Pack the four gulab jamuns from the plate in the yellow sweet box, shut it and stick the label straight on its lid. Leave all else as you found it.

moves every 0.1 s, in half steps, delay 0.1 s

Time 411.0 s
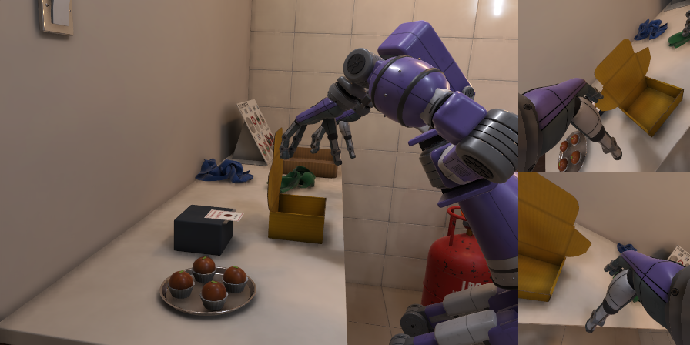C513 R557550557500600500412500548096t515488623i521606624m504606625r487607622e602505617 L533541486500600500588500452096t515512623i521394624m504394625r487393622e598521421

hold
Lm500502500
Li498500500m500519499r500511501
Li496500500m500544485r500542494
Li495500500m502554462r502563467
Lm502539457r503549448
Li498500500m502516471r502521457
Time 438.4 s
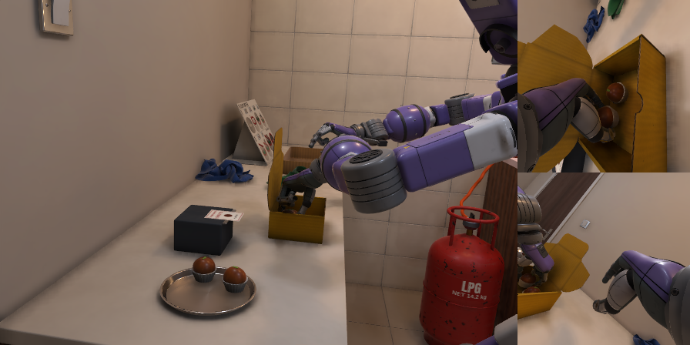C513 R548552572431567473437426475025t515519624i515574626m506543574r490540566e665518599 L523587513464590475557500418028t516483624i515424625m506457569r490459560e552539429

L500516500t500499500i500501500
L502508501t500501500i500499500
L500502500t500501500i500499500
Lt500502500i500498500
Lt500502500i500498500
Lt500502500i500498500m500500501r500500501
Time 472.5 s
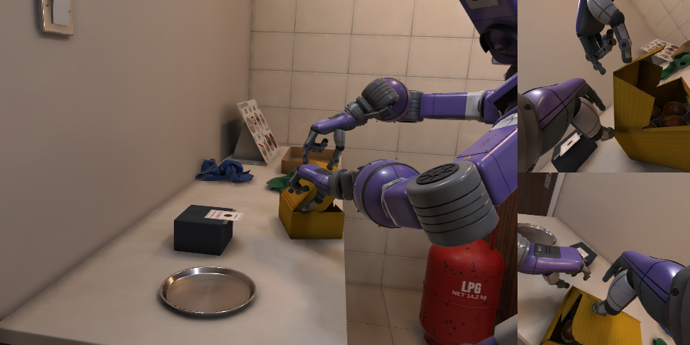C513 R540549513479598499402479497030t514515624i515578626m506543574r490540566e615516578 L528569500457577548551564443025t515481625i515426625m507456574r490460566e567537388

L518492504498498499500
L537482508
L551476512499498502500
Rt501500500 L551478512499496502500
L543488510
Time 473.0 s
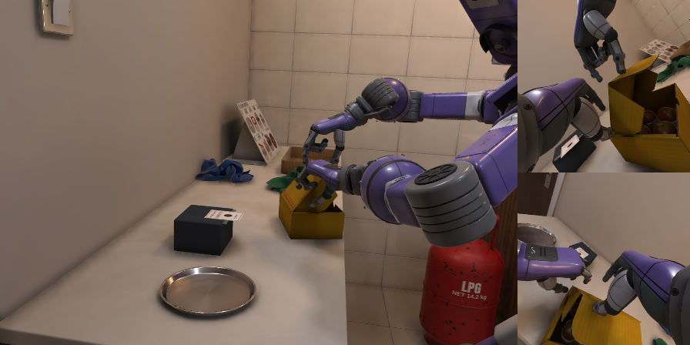C513 R540549513479598499402479497030t514515624i515578626m506543574r490540566e615516578 L534566501456577547552564443025t515481625i515426625m507456574r490460566e567537389

R502500501500498500500 L534498507
R512496508500488500500t501500500 L526508504
R523494520500478500500t501500500 L522514503
R531498529500472500500 L512510502
R534502530500468500500
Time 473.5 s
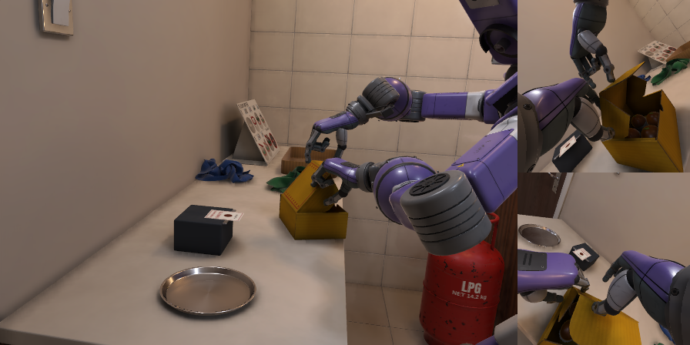C513 R542548515479598498403479489030t515515624i515578626m506543574r490540566e618516581 L542566503455577546552564444025t515481625i515426625m507456574r490460566e567541391

R531504527500470500500t499500500
R524504523497476501500 L500500500
R515502513498486499500t499499500
hold
R501500498500500500500
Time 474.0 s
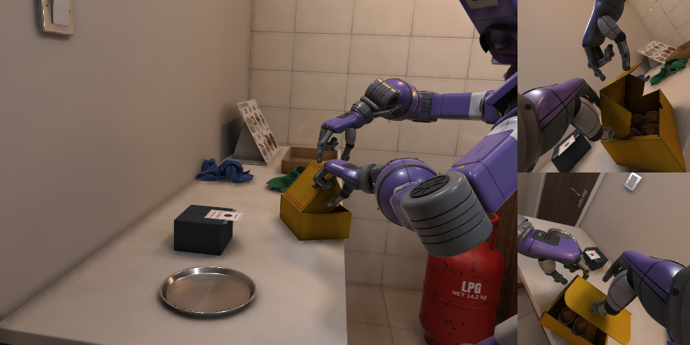C513 R550549521480598493408479467030t515516624i515578626m506543574r490540566e631516589 L543566503455577546552564444025t515481625i515426625m507456574r490460566e567541392

hold
R500502500
hold
hold
hold
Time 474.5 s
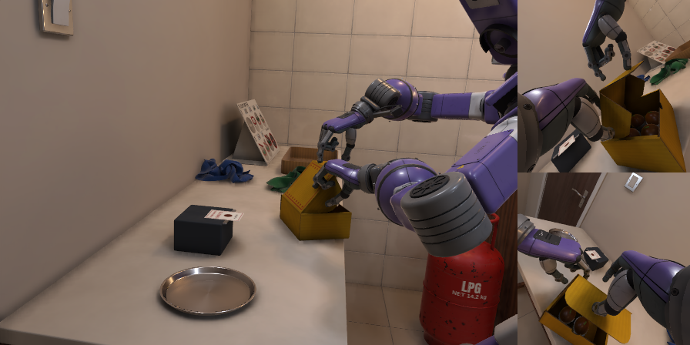C513 R550549521480598493408479467031t515515624i515578626m506543574r490540566e631517589 L543566503455577546552564444025t515481625i515426625m507456574r490460566e567541392

R500502500
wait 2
Rt501500500
hold
R502506501500496500500 L491500495497500497500t500505500i500495500
R504514499500488500500 L478498484492498491500t500510500i500490500
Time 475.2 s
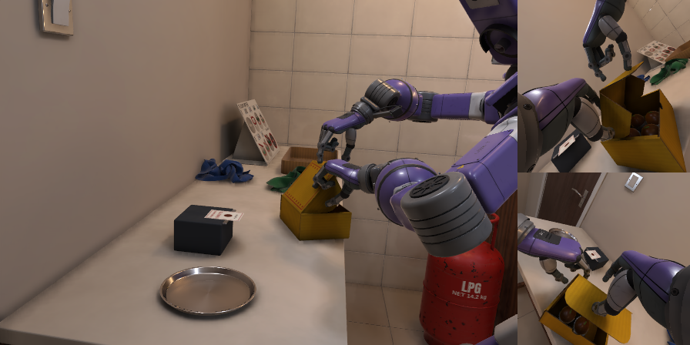C513 R550549521480598493408479467031t515515624i515578626m506543574r490540566e631517589 L543566503455577546552564444025t515481625i515426625m507456574r490460566e567541392

R507522498501484498500 L466500481486494485500
R507526498501486498500e509502505 L463508486480494479500
R504526499500492500500 L464516495476494475500
R504526501 L467522498477492474500e472476527
R502520501t499500501 L472528501477492474500
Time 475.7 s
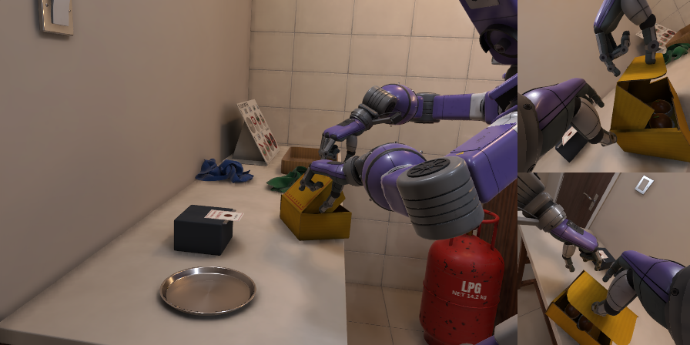C513 R551555520481598491412480458030t516515624i515578626m506543574r490540566e632518590 L535568499466588533563548439040t515491625i515416625m507456574r490460566e564535392

L475536506476494475500
L480542508480494479500
Rt499501500 L492542510486496485500
R500500500 L503538509492498491500
Rt499501499 L510528508
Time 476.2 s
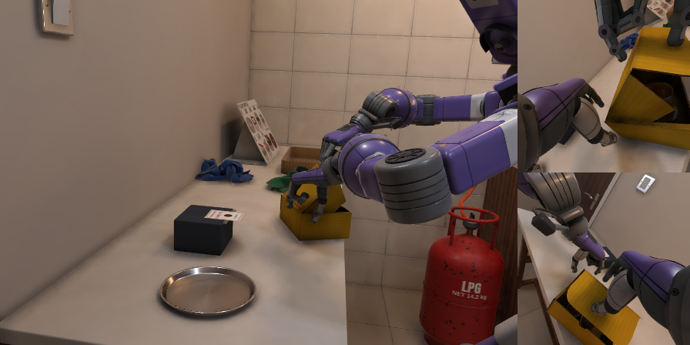C513 R551557520481598491412479458031t515515625i515578626m506543574r490540566e633519590 L531578500484597515574522436040t515491625i515416625m507456574r490460566e558534401

L511518504
hold
L502502501
hold
hold
R492514499
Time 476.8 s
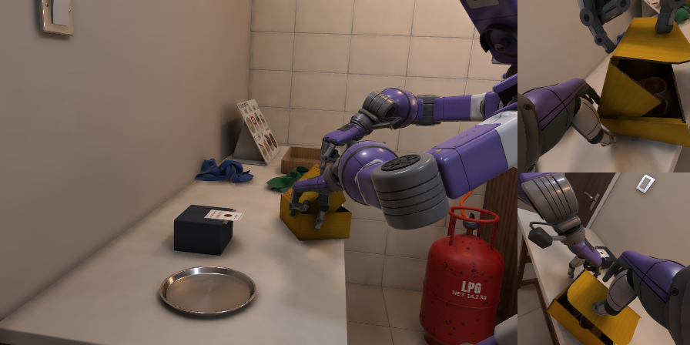C513 R551557520481598491412479458030t515515624i515578626m506543574r490540566e633519590 L532582501485598514574521436040t515491625i515416625m507456574r490460566e558536403

R484528499
R484534499
R488534498499500502500
R496532501498500506500
R504532501494500511500
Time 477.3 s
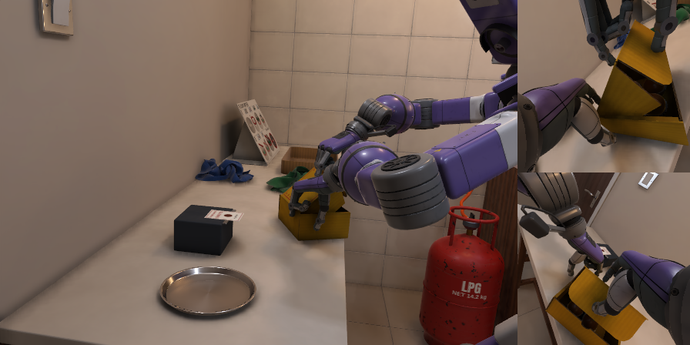C513 R549563520481598491412479458031t515515624i515578626m506543574r490540566e632523589 L532582501485598514574521436040t515491625i515416625m507456574r490460566e558536403

R511530504492500518500
R517526506491500522500
R521524507488500523500
R523520507489500522500
R525518508492498516500
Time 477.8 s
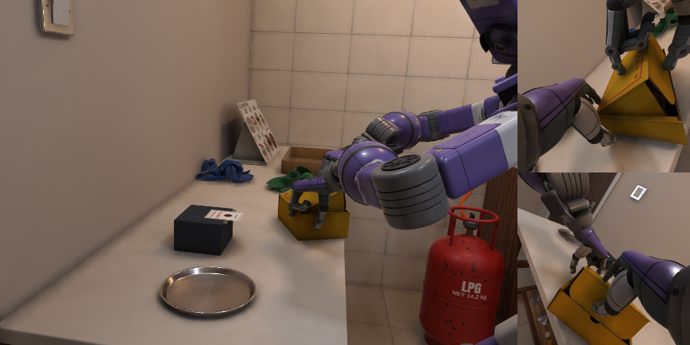C513 R551570521467593484416463460032t514515624i515580626m506543574r490540566e641533591 L532582501485598514574521436040t515491625i515416625m507456574r490460566e558536403

R525516508494496513500i500498499
R521526507i500497499
R517536506
R510536503t501499500
R506526502i501497500
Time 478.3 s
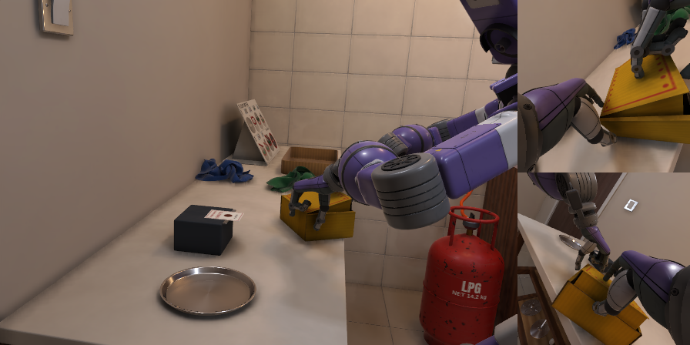C513 R556576523458588479421453461031t514516624i515580625m506544574r490540566e652539591 L533582501485598514574521436040t515491625i515416625m507456574r490460566e558536403

R502520501i501497500
R502518501
R500512500i500497500
hold
hold
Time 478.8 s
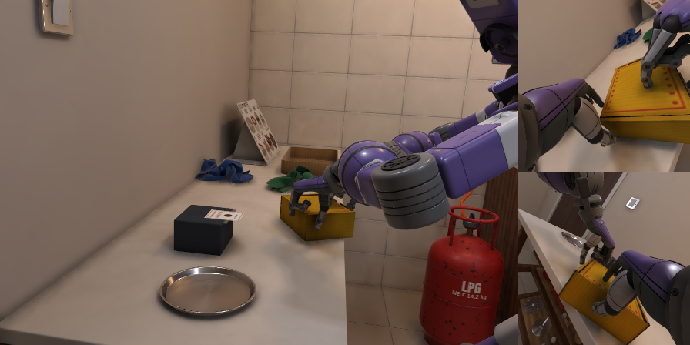C513 R557580523458588479421453461031t515515624i515579625m506544574r490540566e653542590 L532582501485598514574521436040t515491625i515416625m507456574r490460566e558536403

R501496498 L497484495
R504488495 L493466489499498502500t500496500i500503500
R511486478i501497501 L485450482504490508500t500491500i500508500e497476489
R516490463i500501500 L478444478506482513500t500488500i500512500
R512496456i500502500 L465452472507476517500t500489500i500512500
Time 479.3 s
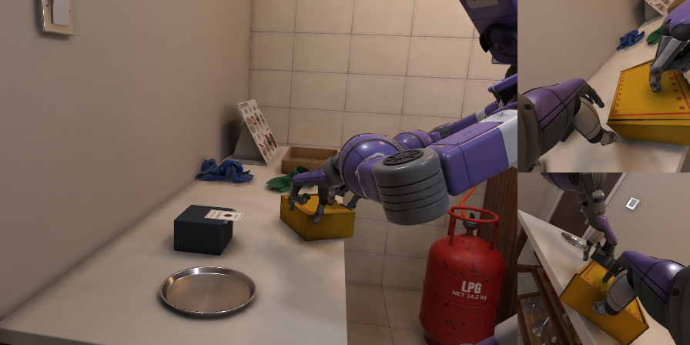C513 R558579521458588479421453461029t515515624i515576625m506544574r490540566e653542590 L531576499482597514575523438034t515487625i515419625m507456574r490460566e558534401

R502498461e481516487 L456462469508472520500t500498499i500504499
R487498468 L448470466508472520500t501483496i502518496m500500498r500500498
R473498474 L448470466508472520500t500498500i500502500m499500500r500500499
R464500474 L449470469508472520500t501491498i501509498m500500499
R461500472 L449466469508472520500t500505502i499493502m500500501r500500501
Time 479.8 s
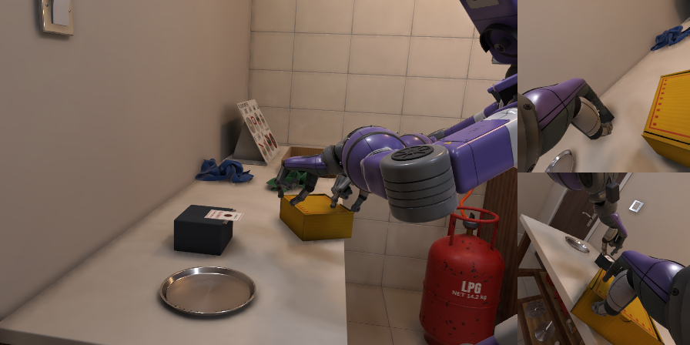C513 R557578512458588479421453461031t515515624i515578625m506544574r490540566e647546587 L519566491463592515582540460008t515470623i516438624m506456573r490460565e559532398

R459500472 L451464469508472520500
R459500472 L453464470509474518500e497494503
R460500474 L461470477508478515500
R466500476 L470478482504484512500
R469500479 L485490489
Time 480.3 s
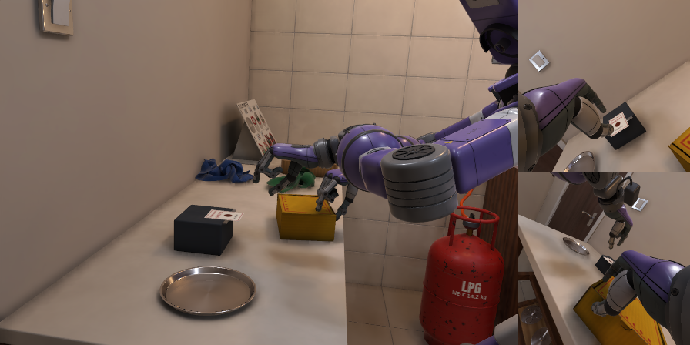C513 R547578504459589479421454461031t515515624i515578625m506544574r490540566e636549580 L506556483446584511582555483016t515475625i515431626m506456574r490460566e559532398

R476498484t500503500i500498500
R498486499t500506500i500495500 L500500500
R518472516499496502500t501519497i502482497m500500498r500500498
R517456539496486505500t502534490i504468490m500500497r500500497
R503450554494478506500t499496501i499504501m500500501r500500501e519414557
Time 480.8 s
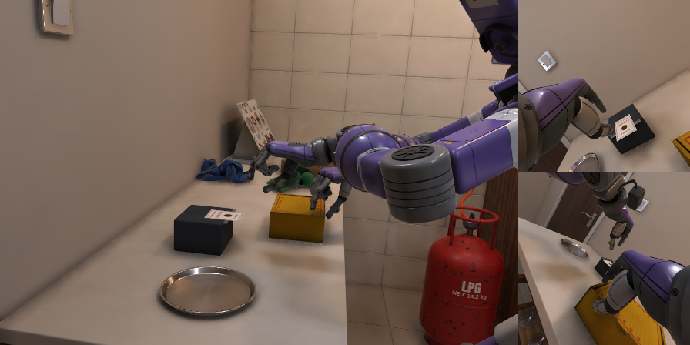C513 R544575503458588479421453460019t516523624i516570625m506544573r490540566e633548579 L504555482444582510581557486016t515475625i515431626m506456574r490460566e559532398

R493462554494480506500r500500502e512412548
R488478549494484504500
R487492540497486503500
R486494537497486503500
R485494539494486504500
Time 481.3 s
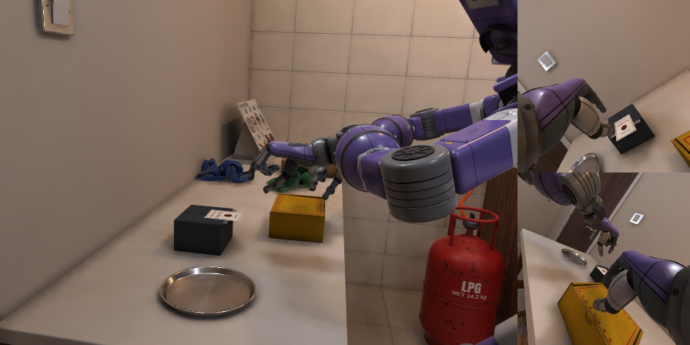C513 R543567514458585468431447450024t515520625i515574626m506544574r490540566e635528590 L504555482444582510581557486016t515475625i515431626m506456574r490460566e559532398

R480494548494488504500
R476494555496488505500
R474494555496484505500e459422470
R476496553496482505500e466466474
R469496562496478505500e471502480 Le499498502
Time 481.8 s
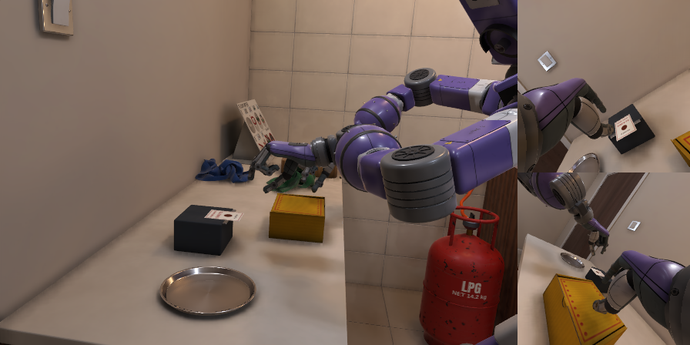C513 R537565527458581459441442445025t515519625i515574626m506544574r490540566e625500586 L504555482444582510581557486016t515475625i515431626m506456574r490460566e559532398

R461494574494474506500e466534481
R467498569494476504500e468546481
R476496555494482504500e474544483
R486496531497490503500e483530488
hold
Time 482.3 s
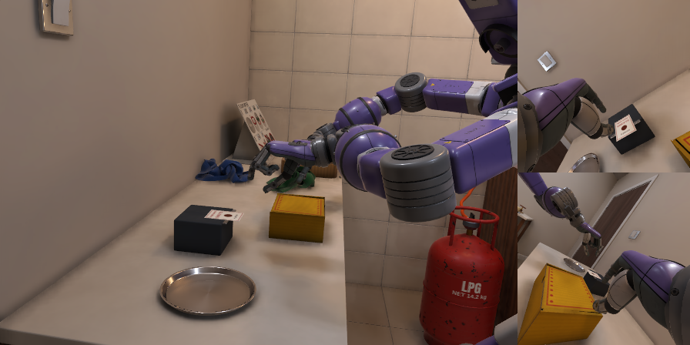C513 R529564543464577448455436437025t515519625i515574626m506544574r490540566e618506581 L504555482444582510581557486016t515475625i515431626m506456574r490460566e559532398

hold
R500500500
hold
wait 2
R500498500
hold
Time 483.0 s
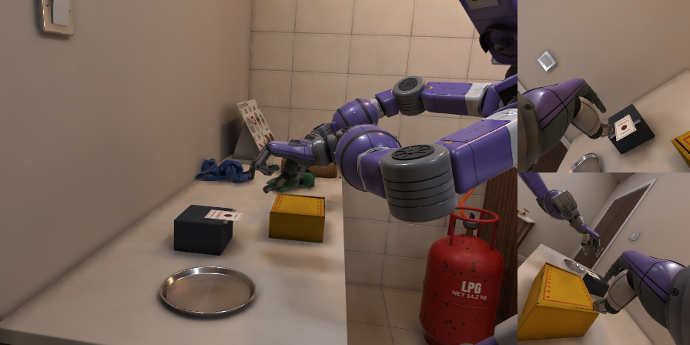C513 R529564544464577447457436437025t515519625i515574626m506544574r490540566e617508581 L504555482444582510581557486016t515475625i515431626m506456574r490460566e559532398

hold
hold
L497522501502498507500i500501500
L496546501502498513500
L496568501502500520500
L493578502505500525500
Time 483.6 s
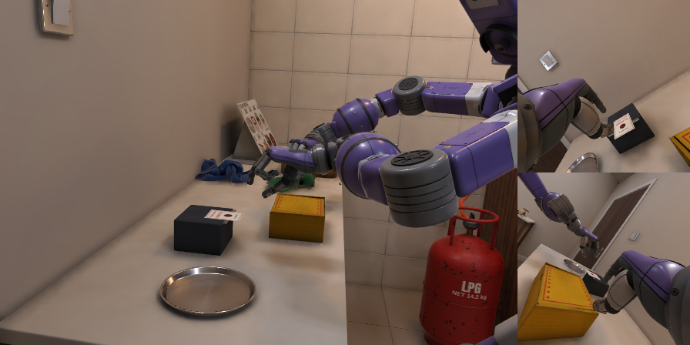C513 R529564544464577447457436437025t515519625i515574626m506544574r490540566e617508581 L503559482440579510578561487016t515475625i515432626m506456574r490460566e560535398

L489578503505500525500e515544513
L482568505505500525500e508536520
L468542506504500520500
L462520507503500516500t500496500i500504500
L465504505501500509500t500493500i500506500
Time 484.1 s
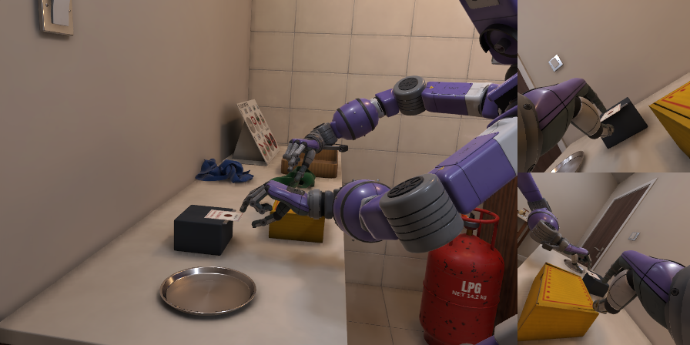C513 R529564544464577447457436437025t515519625i515574626m506544574r490540566e617508581 L498576483425565512564576490016t515475625i515432626m506456574r490460566e563545402

L472500503i500506500
L482498503t499494500i500506500
Lt500494500i501506500
Lt500494500i501506500
Lt500494500i501506500
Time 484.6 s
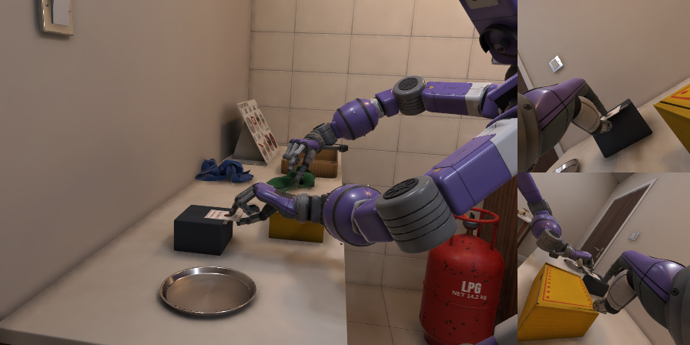C513 R528564544464577447457436437025t515519625i515574626m506544574r490540566e617508581 L492576484422562513561579490003t515466625i516441626m506456574r490460566e562546404

Lt500494499i501506499
Lt500496499i500503499
Lt501494498i501507498m500500499r500500499
Lt501492497i502511496m500500497r500500497
hold
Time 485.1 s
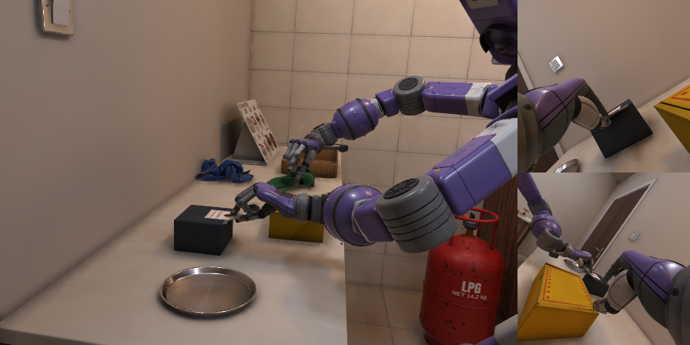C513 R529564544464577447457436437025t515519625i515574626m506544574r490540566e617508581 L492576484422562513561579490000t515460624i516444626m506456574r490460566e562546404

L502502501500500500500t500495498m500500497r500500497
L517498499m500500497r500500497
L533492496500502500500m500500497r500500497
L551486493i501511496m500500497r500500497
L551480491t500494498m500500497r500499497
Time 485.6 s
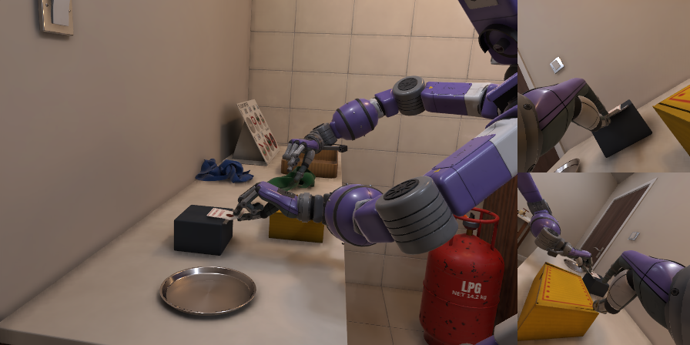C513 R528564544464577447457436437025t515519625i515574626m506544574r490540566e617508581 L495575484422561513561579490000t515458624i517446626m506456569r490460561e563546403

L555474493t501494498i501508497m500500497r500499497e504490482
L564466496m500500497
L575464516501498504500m500500497r500499498
L574468543504496508500m500499498
R500500500 L571476565506494508500e493544573
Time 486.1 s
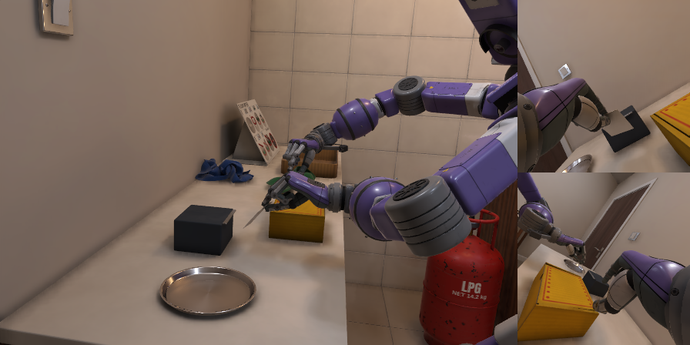C513 R529564544464577447457436437025t515519625i515574626m506544574r490540566e617508581 L511568483421560513560580490000t515458623i517447625m507456564r490458557e564545399

L566480576506494508500e492546590
L564484588503494509500
L556488592503494509500e520562607
L547494589504496508500e543570600
L540500585504496508500e557570590
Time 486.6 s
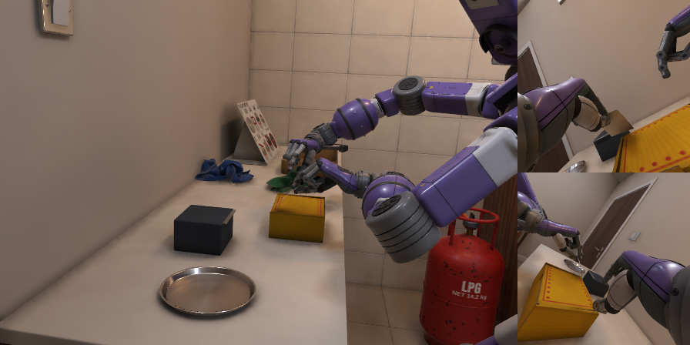C513 R529563544464577447457436437025t515519625i515574626m506544574r490540566e617508581 L528563503416554511553584496000t515458623i517447625m506455563r490458556e565559423

L529504566503496505500e546548572
L520502549503498505500e533528553
L510500527e518514527
L503500509
hold
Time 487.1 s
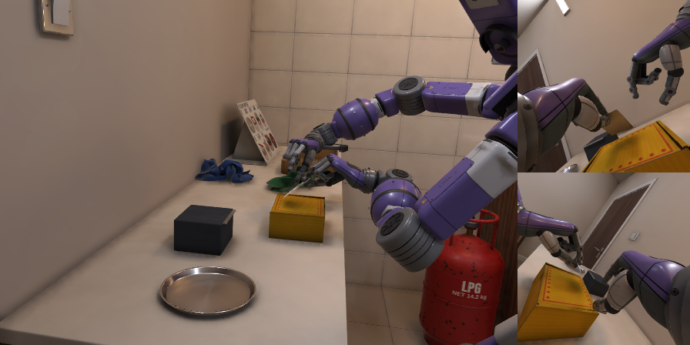C513 R529564544464577447457436437025t515519625i515574626m506544574r490540566e617508581 L535563519414549510550587500000t515458623i517447625m506455563r490458556e575570440

hold
hold
hold
hold
R498500487500498500500 L504508501507494498500e520514509
R498502474e500510500 L506516500514490496500e539526517
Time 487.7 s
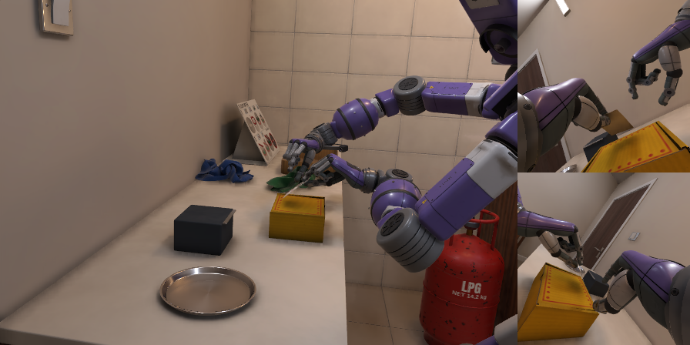C513 R529564544464577447457436437025t515519625i515574626m506544574r490540566e617508581 L535563519414549510550587500000t515458623i517447625m506455563r490458556e575570440

R497502465500496500500e503516503 L506520500511490497500e535524514
R498502468e501518503 L504520499506494500500e518514508
R496502467499496502500 L504522499t502494498r500499500
R497502472 L509522499
R498500480 L511522499501500498500
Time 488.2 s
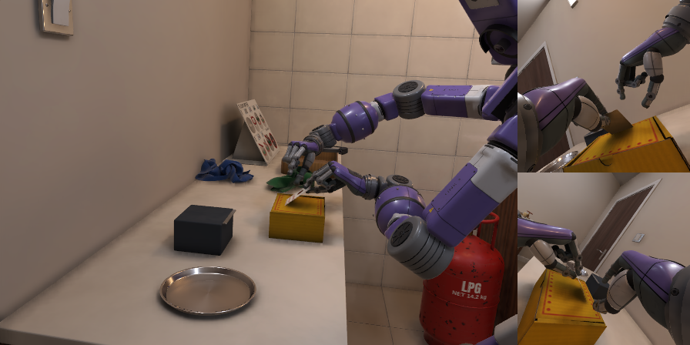C513 R528564535465577446459436435025t515519625i515574626m506544574r490540566e617511581 L536568519414550509551586510000t515458623i517447625m506455563r490457556e581574442

L511522499
L509522499
L507520498
L503514499
hold
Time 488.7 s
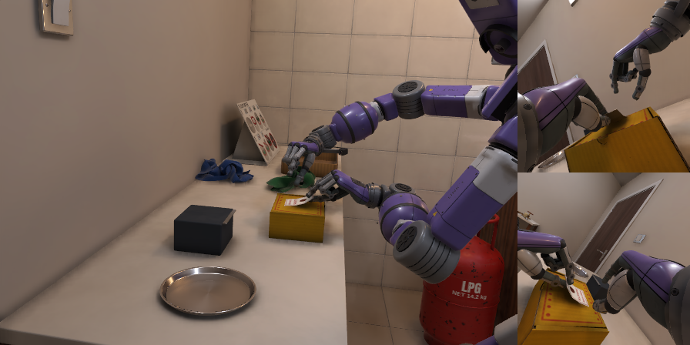C513 R528564534465576446459435435025t515519625i515574626m506544574r490540566e617511580 L539573518414551509551585510000t515458623i517447625m506455563r490457556e584576441

hold
L500500500
R501500498
R500504481
R498506461
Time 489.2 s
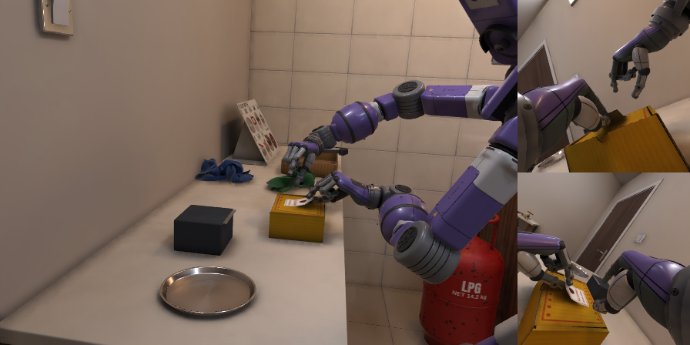C513 R528564533465576446459436435025t515519625i515574626m506544574r490540566e617511580 L539574518414551509551585510000t515458623i517447625m506455563r490457556e584576441

R497510440
R495512431501500498500
R497516440
R496518454
R497524476
